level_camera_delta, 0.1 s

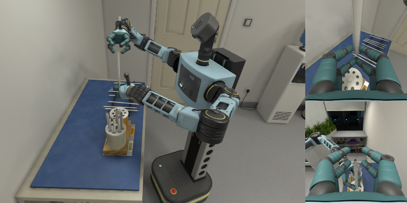R -137 305 827, 0 18 -98, -100 0 0, 25, tips 19 -21 131, 19 21 131, -19 21 131, -19 -20 131. L -130 516 810, -51 38 77, 83 0 55, 10, tips 19 13 131, 19 -13 131, -19 -7 131, -19 6 131. Base. Camera 795, 4 58 81, 100 -7 0

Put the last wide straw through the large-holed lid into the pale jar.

R501500499500500500499i500500500m500500500r500500500 L500500500500500500490t500496499i500506498m500504499r500496499 B500500500
